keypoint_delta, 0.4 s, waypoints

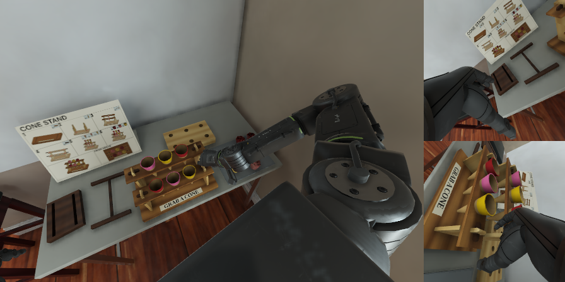R -13 596 355, 2 89 46, -100 -1 6, 43, tips 12 1 104, 12 77 105, 5 36 63, -8 34 55, -18 33 50. L -471 511 -6, 0 100 0, 57 0 -82, 81, tips 13 10 103, 18 -89 104, 3 -89 105, -11 -90 102, -24 -88 86. Base. Head -34 52. Camera 774, 0 78 62, 100 0 0

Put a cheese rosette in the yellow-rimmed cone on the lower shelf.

R638604548508484523499485524t500500500i500500499m500500500r500500500l500500500 L500500501500500499500500499 B500500500 E501500
